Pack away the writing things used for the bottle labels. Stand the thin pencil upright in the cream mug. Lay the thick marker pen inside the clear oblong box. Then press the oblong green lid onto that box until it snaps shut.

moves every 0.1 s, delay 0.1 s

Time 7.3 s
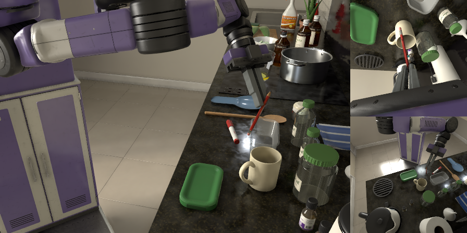C529 R558590428528569433592501540006e494533401

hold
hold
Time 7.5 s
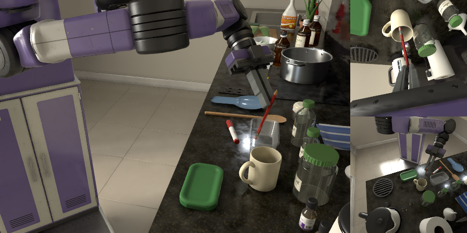C529 R560589426532565431591500542006e494533401

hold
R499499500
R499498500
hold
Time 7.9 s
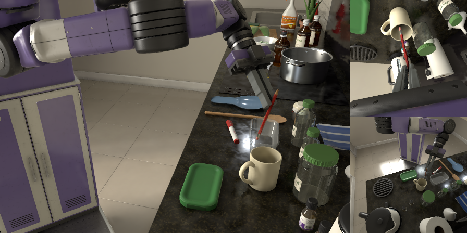C529 R560589426532565431591500542006e494533401

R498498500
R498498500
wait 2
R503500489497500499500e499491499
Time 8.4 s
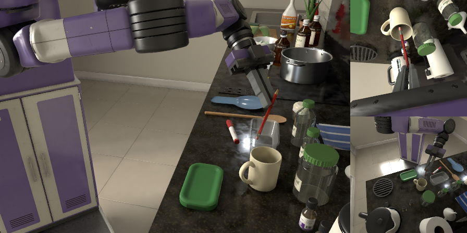C529 R560589426532565431591500542006e494533401

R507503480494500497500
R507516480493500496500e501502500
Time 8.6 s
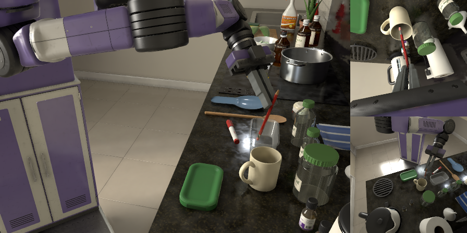C529 R561589423533562429591500542006e493530400

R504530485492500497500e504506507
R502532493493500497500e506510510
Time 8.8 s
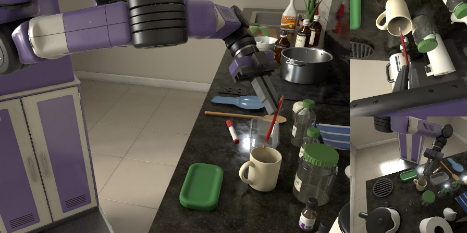C529 R562593420534559426591500542006e494531401

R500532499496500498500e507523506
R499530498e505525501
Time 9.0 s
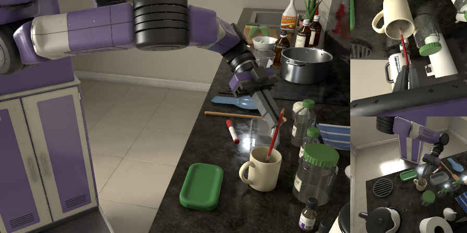C529 R563600418535553423591500542006e495533403

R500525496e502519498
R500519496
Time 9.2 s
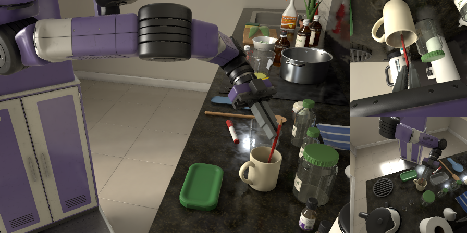C529 R563607417535552422591501542006e496539404

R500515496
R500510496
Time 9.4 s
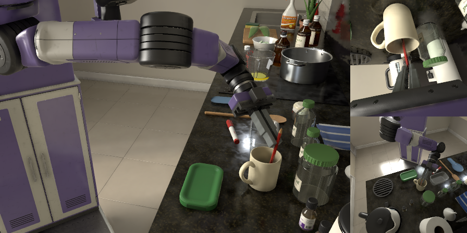C529 R564613416535552422591501542006e497544404

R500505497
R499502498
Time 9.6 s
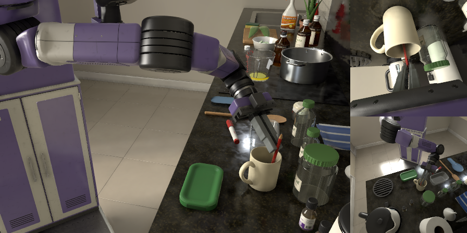C529 R564615416535552422591501542006e497544403

R499500500500500499524
R499499500
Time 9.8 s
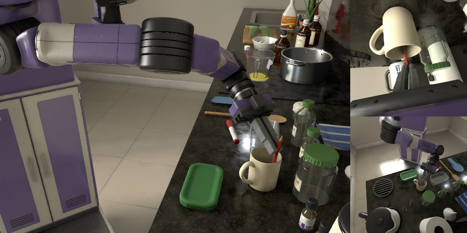C529 R564616415536552423591500542006e497545403

hold
hold
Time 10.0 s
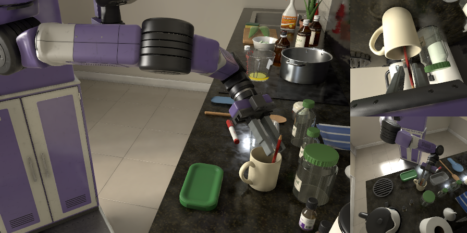C529 R564616415536552422591500542030e497545403

hold
hold
